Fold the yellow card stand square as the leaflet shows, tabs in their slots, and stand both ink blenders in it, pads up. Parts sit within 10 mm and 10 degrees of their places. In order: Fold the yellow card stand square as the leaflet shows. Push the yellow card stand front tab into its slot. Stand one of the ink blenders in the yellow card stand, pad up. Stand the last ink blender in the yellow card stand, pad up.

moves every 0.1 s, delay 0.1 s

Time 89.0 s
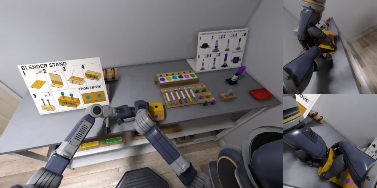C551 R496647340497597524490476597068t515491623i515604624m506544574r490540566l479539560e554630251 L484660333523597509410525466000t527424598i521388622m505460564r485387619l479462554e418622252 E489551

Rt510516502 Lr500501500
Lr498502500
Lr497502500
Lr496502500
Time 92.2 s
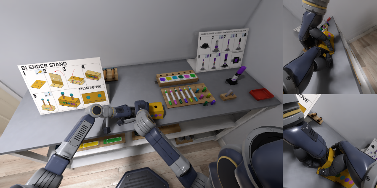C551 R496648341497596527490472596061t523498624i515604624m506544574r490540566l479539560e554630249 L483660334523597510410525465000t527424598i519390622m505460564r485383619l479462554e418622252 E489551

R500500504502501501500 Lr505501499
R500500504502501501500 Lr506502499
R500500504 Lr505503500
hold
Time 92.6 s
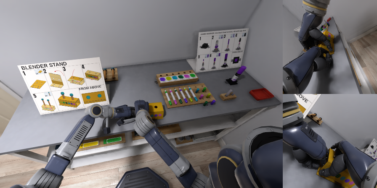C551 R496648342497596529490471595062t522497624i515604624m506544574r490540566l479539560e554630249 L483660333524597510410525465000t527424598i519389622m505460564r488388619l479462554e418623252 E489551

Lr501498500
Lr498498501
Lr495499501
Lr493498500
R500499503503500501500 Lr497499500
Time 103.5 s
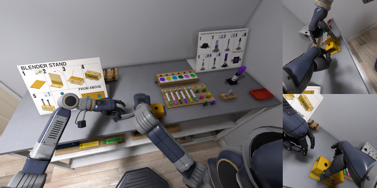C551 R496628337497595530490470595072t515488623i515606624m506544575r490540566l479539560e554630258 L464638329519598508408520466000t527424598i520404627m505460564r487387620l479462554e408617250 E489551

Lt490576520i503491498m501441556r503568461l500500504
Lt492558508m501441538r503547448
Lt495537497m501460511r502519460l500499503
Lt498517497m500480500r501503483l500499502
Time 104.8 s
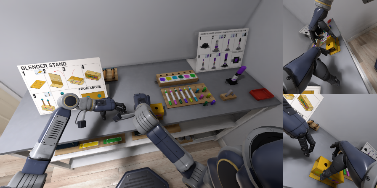C551 R496628337497595530490470595080t515488623i521605624m504560612r490540566l479539560e554630258 L464638329519598508408520466096t516512623i524394624m506394625r490460567l479461560e408617250 E489551

Rm502522501
hold
hold
Rm500502500 Le506503502
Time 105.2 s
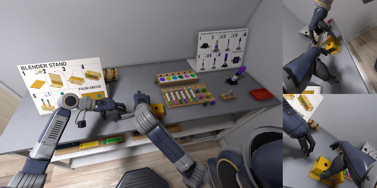C551 R496628337497595530490470595096t515488623i523605624m507604625r490540566l479539560e554630258 L464638329519598508408520466096t516512623i524394624m506394625r490460566l479461560e408617250 E489551

Le517510502
Le524513502
Le525512502
Le524510503
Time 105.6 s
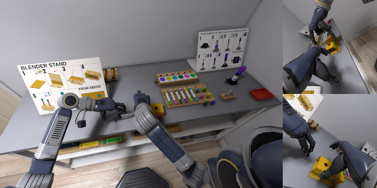C551 R496628337497595529490470595096t515488623i523605624m507606625r490540566l479539560e554630258 L464637329519598508408520466096t516512623i524394624m506394625r490460566l479461560e414621250 E489551

Le523508503
Le521506503
Le520505504
Le519505504
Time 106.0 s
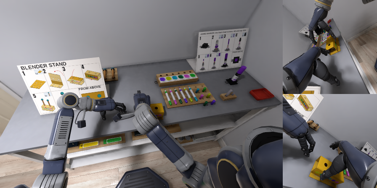C551 R496628337497595530490470595096t515488623i523605624m507606625r490540566l479539560e554630258 L464637329519598508408521466096t516512623i524394624m506394625r490460566l479461560e424625251 E489551

Le518503504
L500499500e517502504
Le516502504
Le515502504
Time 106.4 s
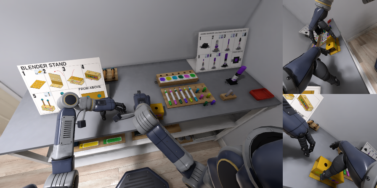C551 R496628337497595530490470595096t515488623i523605624m507606625r490540566l479539560e554630258 L464638330519598508408520466096t516512623i524394624m506394625r490460566l479461560e433627252 E489551

L500499499500500501500e515501504
Le515501504
R500499499 L500499499500499500500e514501502
R499494499500497501500 L493496499500492497500e509502495
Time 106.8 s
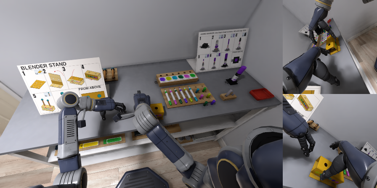C551 R496628337497595530490470595096t515488623i523605624m507606625r490540566l479539560e554630258 L464637329518598508408520466096t516512623i524394624m506394625r490460566l479461560e440628254 E489551

R497489499500493503500 L485491499501484494500
R496485499499490505500 L478487499501476491500
R495481499499489505500 L475484498501471489500
R495480500500488505500 L474483498502470488500
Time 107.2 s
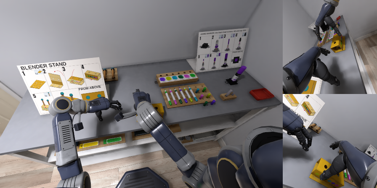C551 R495624337490595528483471594096t515488623i523605624m507606625r490540566l479539560e554630259 L458634330524596514420528447096t516512623i524394624m506394625r490460566l479461560e443629248 E489551

R496480500499487506500 L473484499502469488500
R496480500499487506500 L473484499501469489500
R495481500499488506500 L473483498501469489500
R495480499499488506500 L474483498502469488500
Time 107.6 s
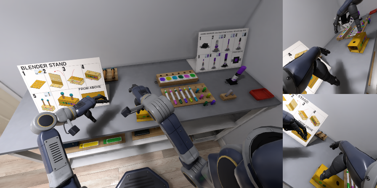C551 R492615337477594524467470590096t515488623i523605624m507606625r490540566l479539560e554630265 L446627330531591529460540418096t516512623i524394624m506394625r490460566l479461560e447631237 E489551

R495480499499487506500 L474484499502469488500
R495481500499487506500e507494522 L474484499502469489500
R495481500499488506500 L475485498502470489500
R494481500499488506500 L476487499501470488500
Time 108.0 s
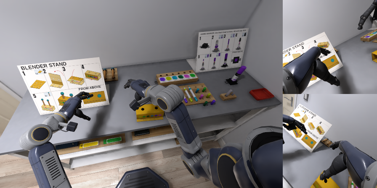C551 R489606337465592517453467582096t515488623i523605624m507606625r490540566l479539560e556628274 L434619330529584546510545411096t516512623i524394624m506394625r490460566l479461560e451630227 E489551

R494481500499487506500 L475490499501469488500
R495481500499487505500 L475493499501469489500
R495480500499488506500 L476496499501469489500
R494480500499488506500 L476496500502469488500
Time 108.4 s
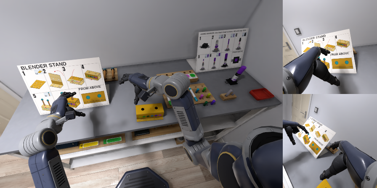C551 R486598337455589507441464572096t515488623i523605624m507606625r490540566l479539560e558624283 L422615330518579559556540428096t516512623i524394624m506394625r490460566l479461560e452629222 E489551

R494481500499488506500 L476496500502469488500
R494481500499487506500 L475497500501468488500
R494481500499487506500 L474497500501468488500
R494481500499488506500 L475496500501468488500
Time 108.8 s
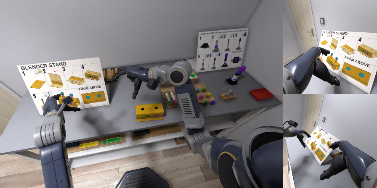C551 R483589337447585496431460561096t515488623i523605624m507606625r490540566l479539560e559620292 L410613331502575566589528465096t516512623i524394624m506394625r490460566l479461560e449630227 E489551

R494481500499488506500 L475496500501468488500
R494480500499488506500 L475496501501469489500
R494481499500488505500 L476496501501470489500
R495485499500490504500 L481497500501476491500
